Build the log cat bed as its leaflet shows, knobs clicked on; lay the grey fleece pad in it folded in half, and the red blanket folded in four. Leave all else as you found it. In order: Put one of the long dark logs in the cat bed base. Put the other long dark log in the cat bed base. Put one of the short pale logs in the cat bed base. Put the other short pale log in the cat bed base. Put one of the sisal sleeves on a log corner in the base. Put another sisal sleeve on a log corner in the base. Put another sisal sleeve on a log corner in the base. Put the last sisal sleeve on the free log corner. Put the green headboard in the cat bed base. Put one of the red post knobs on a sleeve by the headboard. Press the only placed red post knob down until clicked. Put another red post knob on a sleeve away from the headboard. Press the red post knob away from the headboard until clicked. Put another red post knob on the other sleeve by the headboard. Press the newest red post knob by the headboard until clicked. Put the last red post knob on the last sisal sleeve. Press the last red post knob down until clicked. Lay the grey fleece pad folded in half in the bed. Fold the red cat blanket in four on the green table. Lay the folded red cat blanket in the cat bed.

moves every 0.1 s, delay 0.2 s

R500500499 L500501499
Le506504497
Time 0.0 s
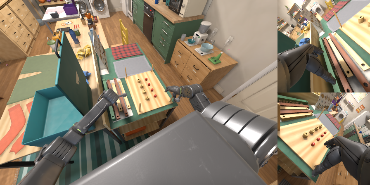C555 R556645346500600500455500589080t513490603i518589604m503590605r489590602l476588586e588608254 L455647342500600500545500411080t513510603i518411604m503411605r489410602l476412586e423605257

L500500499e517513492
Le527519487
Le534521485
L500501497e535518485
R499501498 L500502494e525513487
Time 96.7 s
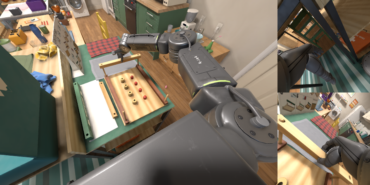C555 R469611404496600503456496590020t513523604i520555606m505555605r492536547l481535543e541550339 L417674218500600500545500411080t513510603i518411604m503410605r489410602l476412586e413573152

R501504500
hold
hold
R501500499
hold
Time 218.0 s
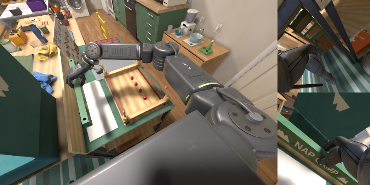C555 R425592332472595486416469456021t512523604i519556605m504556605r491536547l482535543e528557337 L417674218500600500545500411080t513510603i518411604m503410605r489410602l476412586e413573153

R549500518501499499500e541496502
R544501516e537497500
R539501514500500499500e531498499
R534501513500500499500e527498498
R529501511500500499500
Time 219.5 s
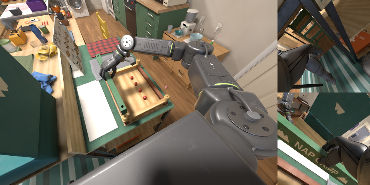C555 R459595345475596487415472456021t512523604i519556605m504556605r491536547l482535543e557558337 L417674218500600500545500411080t513510603i518411604m503410605r489410602l476412586e412573153

R501501499
hold
R500502499500500499500
hold
R500501499
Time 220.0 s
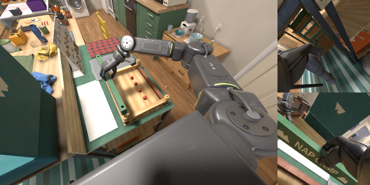C555 R459596345475596487415472456021t512523604i519556605m504556605r491536547l482535543e557559337 L417674218500600500545500411080t513510603i518411604m503410605r489410602l476412586e412573153

R501501499499501499500
hold
R501502499
hold
hold
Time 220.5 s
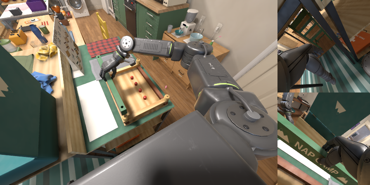C555 R459596345477596486414473456021t511523604i519556605m504556605r491536547l482535543e557558337 L417674218500600500545500411080t513510603i518411604m503410605r489410602l476412586e412573153

hold
hold
hold
hold
hold
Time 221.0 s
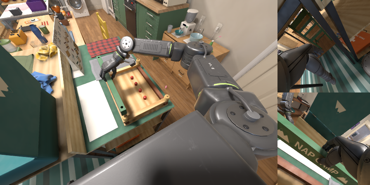C555 R459597345477596486414473457021t511523604i519556605m504556605r491536547l482535543e557559337 L417674218500600500545500411080t513510603i518411604m503410605r489410602l476412586e412573153

R502500499
hold
hold
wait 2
R501501499
R501502499
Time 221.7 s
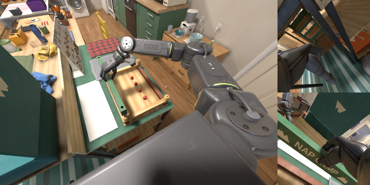C555 R459597345477596486414473457021t511523604i519556605m504556605r491536547l482535543e557559337 L417674218500600500545500411080t513510603i518411604m503410605r489410602l476412586e412573153

R501503499
R501504499
R501504499
R501504499
R501504499
R501504499
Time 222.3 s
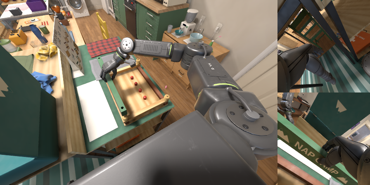C555 R459598344477596486414473457021t511523604i519556605m504556605r491536547l482535543e557559337 L417674218500600500545500411080t513510603i518411604m503410605r489410602l476412586e412573153

R501504499
R501503499
R501503499
R501504499
R501504499
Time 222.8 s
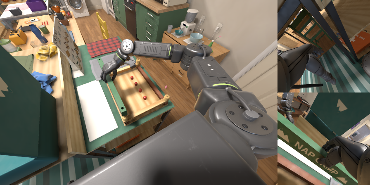C555 R459600344477596486414473457021t511523604i519556605m504556605r491536547l482535543e557560337 L417674218500600500545500411080t513510603i518411604m503410605r489410602l476412586e412573153

R501504499
R501504499
R501504499
hold
hold
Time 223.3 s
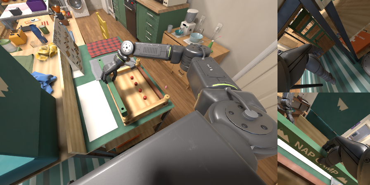C555 R459601344477596486414473457021t511523604i519556605m504556605r491536547l482535543e557561337 L417674218500600500545500411080t513510603i518411604m503410605r489410602l476412586e412573152

hold
hold
R501502499
R501504499e499495501
R501505499e499496501
R501505499
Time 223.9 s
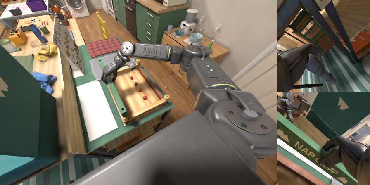C555 R459603344477596486414473457021t511523604i519556605m504556605r491536547l482535543e557562337 L417674218500600500545500411080t513510603i518411604m503410605r489410602l476412586e412573153

R501506499
R501506499t504534484i498482493r500501500
R501506499
R501505499
R501505500
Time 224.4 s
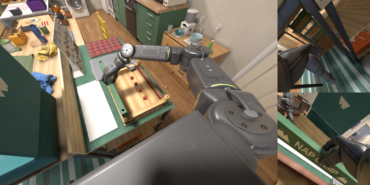C555 R459605344477596486414473457021t511523604i518556605m504556605r491536547l482535543e556562337 L417674218500600500545500411080t513510603i518411604m503410605r489410602l476412586e412573153

R501505500
R501506499
R501506499
R501506499
R501506500
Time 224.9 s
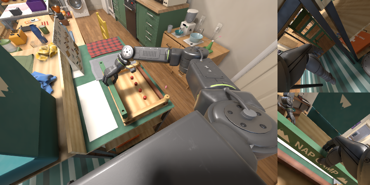C555 R459608344477596486414473457021t511523604i518556605m504556605r491536547l482535543e556563337 L417674218500600500545500411080t513510603i518411604m503410605r489410602l476412586e412573153

R501506500
R501506500
R501505499
R501505499
R501505499
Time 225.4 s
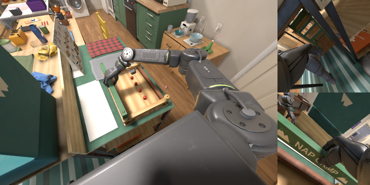C555 R459610345477596486414473456021t511523604i518556605m504556605r491536547l482535543e556565336 L417674218500600500545500411080t513510603i518411604m503410605r489410602l476412586e412573153

R501505499
R501505500
R501505500
R501504500
R501504499
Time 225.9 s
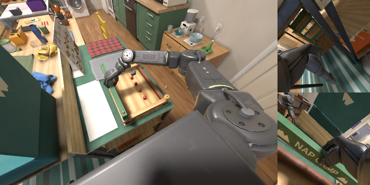C555 R459612344477596486414473457021t511523604i518556605m504556605r491536547l482535543e556566336 L417674218500600500545500411080t513510603i518411604m503410605r489410602l476412586e412573153

R501504499
R502504499
hold
hold
R501500500
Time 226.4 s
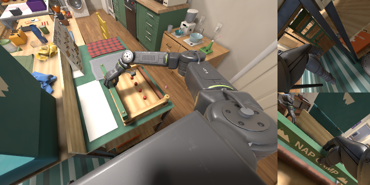C555 R459614345477596486414473457021t511523604i518556605m504556605r491536547l482535543e555567336 L417674218500600500545500411080t513510603i518411604m503410605r489410602l476412586e412573153

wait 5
R501501499t503528489i500486495m501486494
Rt501511497i500494498m501495498
Rt500499500i500501500m499500500
Rt500499500i499501500m499501500
Rt500499500i499502500m499502500
Rt500499500i500502500m500502500
R501501500t500495499i500505500m500505499r500500501l500500501
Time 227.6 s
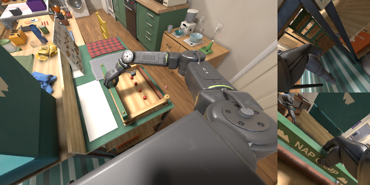C555 R459613344477596486414473457025t511520604i518558605m504558606r491536547l482535543e555567336 L417674218500600500545500411080t513510603i518411604m503410605r489410602l476412586e412573153

Rt501493500i501507501m501506500r500498503l500500502
Rt501495500i502505500m501504500r500499502l501498503
Ri502501500r500499505l501498504
Rt501500500m501500500r500499503l500499502
Rr500500502l500500502
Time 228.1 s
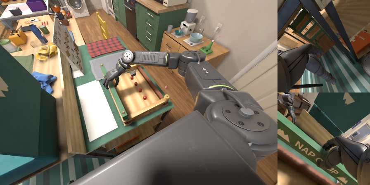C555 R459614345477596486414473457038t512514604i519565605m504564605r491535549l482534545e555567336 L417674218500600500545500411080t513510603i518411604m503410605r489410602l476412586e412573153

Rr500500502
Rl500500501
Rl500500501
R501497499r500500502l500500501
R501492499l501500501
R501484500l501500501
R501478500r500499501
R502474501l500500501
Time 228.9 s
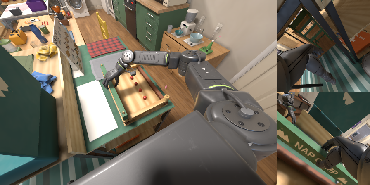C555 R459613344477596486414473457037t513514604i520564605m505564605r492534555l482533549e556566336 L417674218500600500545500411080t513510603i518411604m503410605r489410602l476412586e412573153

R503473503
R505479506500503499500
R507487509500507498500
R510496515500512497500
R513501521500516497500e514489499
